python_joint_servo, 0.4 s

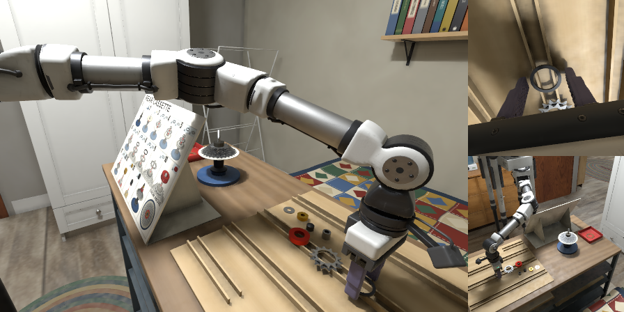R joints 15 92 109 61 79 74 -162, 708 -451 32, 0 0 -100, -100 3 0, 55. Torso joints 685. Base. Camera 345 -548 377, 56 74 -38, 80 -60 3
arm.servo_j([0.263, 1.604, 1.903, 1.063, 1.374, 1.299, -2.829])
arm.gripper.move(0.055)
torso.move(0.685)
base.move(0.000, 0.000, 0.000)

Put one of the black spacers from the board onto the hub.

arm.gripper.move(0.015)
